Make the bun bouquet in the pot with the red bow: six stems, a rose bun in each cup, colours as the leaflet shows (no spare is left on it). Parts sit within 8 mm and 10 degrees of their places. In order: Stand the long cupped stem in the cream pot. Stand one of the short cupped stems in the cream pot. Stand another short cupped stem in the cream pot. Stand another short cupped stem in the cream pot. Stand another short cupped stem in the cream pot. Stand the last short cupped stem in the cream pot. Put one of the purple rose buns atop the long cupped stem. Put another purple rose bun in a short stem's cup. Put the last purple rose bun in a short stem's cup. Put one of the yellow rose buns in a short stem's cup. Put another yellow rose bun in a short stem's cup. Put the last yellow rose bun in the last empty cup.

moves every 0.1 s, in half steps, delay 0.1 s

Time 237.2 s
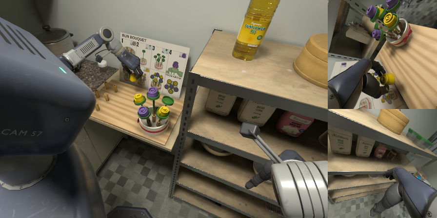C546 R571601295498599517586493551096t515488623i521606624m504606625r487607622l472604602e565589204 L471630438510595531414493550032t515476624i523428625m506429625r490458559l479459553e392595387

L576446438494514505500e542462527
L576448438495514507500e548460525
L574450436497514505500e552462524
L576454432495514507500e559468523
L576460429495514507500e565466520
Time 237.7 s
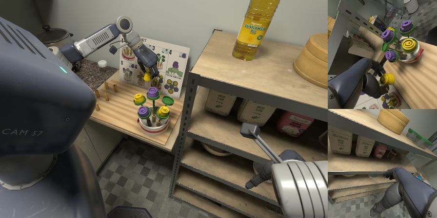C546 R571601295498599517586493551096t515488623i521606624m504606625r487607622l472604602e564589204 L492616420508596526422490561032t515476624i523428625m506429625r490458559l479459553e406585394

L574476423497514505500e565474518
L570492419497514505500e563486515
L564508418494514505500e557492511
L554524422495514504500
L534532439497510503500
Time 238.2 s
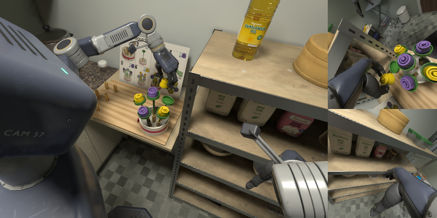C546 R571601295497599517586493551096t515488623i521606624m504606625r487607622l472604602e564589204 L511613399504598521431488572032t515476624i523428625m506429625r490458559l479459553e422581398

L516532460498506501500
L504520480
hold
hold
hold
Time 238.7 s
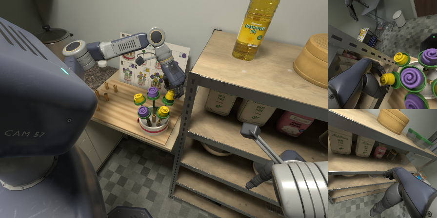C546 R571601295497599517586493551096t515488623i521606624m504606625r487607622l472604602e564589204 L515619391504598520434488575032t515476624i523428625m506429625r490458559l479459553e424583398

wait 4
L497498500
L496500501
hold
hold
hold
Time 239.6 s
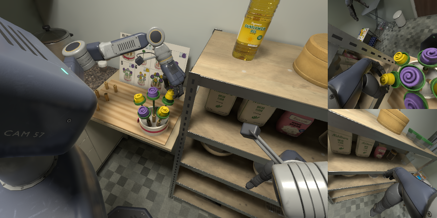C546 R571601295497599517586493551096t515488623i521606624m504606625r487607622l472604602e564589204 L515619392504598520434488574032t515476624i523428625m506429625r490458559l479459553e424583398

L493508498500500503500
L489518496498500504500
L489522496498500504500
L490520495t500497499i500502500e494504500
L492514497t500499500i500501500m500501500
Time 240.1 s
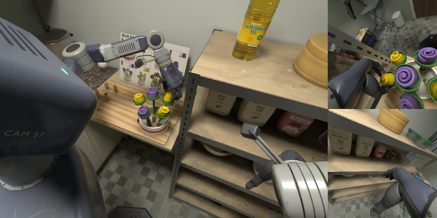C546 R571601295497599517586493551096t515488623i521606624m504606625r487607622l472604602e564589204 L513624391502598519435487575032t515476624i523428625m506429625r490458559l479459553e423585398

L495506497t500501500i500499500m500499500
L497502497t500502500i500498500m500498500
Lt500503500i500496500m500496500
Lt500504500i500496500m500495500
Lt500505500m500496500r500500502l500500502
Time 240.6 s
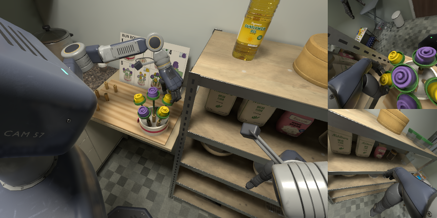C546 R571601295497599517586493551096t515488623i521606624m504606625r487607622l472604602e564589204 L512625391502598519435487575040t515480624i523424625m506425625r490458559l479459553e422585398

Lt500504500l500500503
L499496498t500505500i500497500m500497500
L501480502r500500502
L501460502t500504500i500497500m500496500l500500502
L489444496t500511500i500490500m500489500r500500502
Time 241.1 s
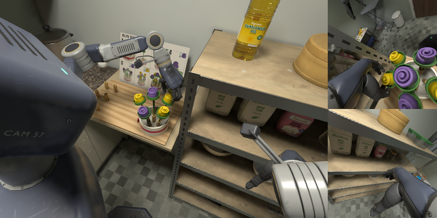C546 R571601295497599517586493551096t515488623i521606624m504606625r487607622l472604602e564589204 L513620391502598519435487575051t515486624i523420625m506420625r490458563l478459557e423584398

L474434488499500498500r500500502
L463424476m500494500l500501501e486484496
L460418466e493492498
L459416462i500499500r500501501e499492498
L459418459l501501501e510502502
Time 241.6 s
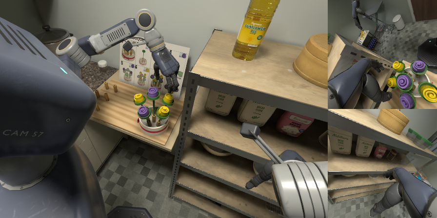C546 R571601295498599517586493551096t515488623i521606624m504606625r487607622l472604602e564589204 L505602386503598518435488575070t515496624i524411625m506411625r490459564l478460559e420580397

L459418456r500501501e525508505
L461422457e536508506
L466434463e535502504
L475452474e531496502
L485474486e520498501
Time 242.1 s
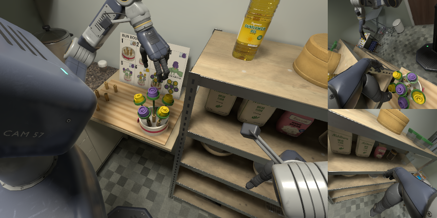C546 R571601295497599517586493551096t515488623i521606624m504606625r487607622l472604602e565589204 L495581375503598519435488575070t515496624i524411625m506411625r490460566l479461560e427581398

hold
hold
L497500500501500502500
hold
hold
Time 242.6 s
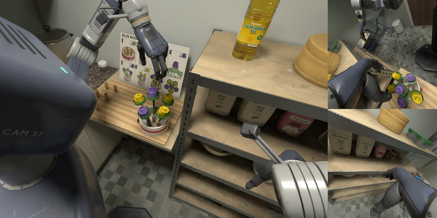C546 R571601295497599517586493551096t515488623i521606624m504606625r487607622l472604602e564589204 L494580375502598519435487575070t515496624i524411625m506411625r490460566l479461560e428580398

hold
hold
hold
hold
hold
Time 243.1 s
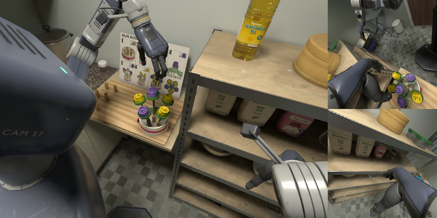C546 R571601295497599517586493551096t515488623i521606624m504606625r487607622l472604602e564589204 L494580375502598519435487575070t515496624i524411625m506411625r490460566l479461560e428580398

hold
hold
hold
hold
hold
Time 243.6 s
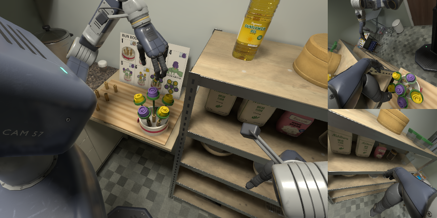C546 R571601295497599517586493551096t515488623i521606624m504606625r487607622l472604602e564589204 L494580375502598519435487575070t515496624i524411625m506411625r490460566l479461560e428580398

done
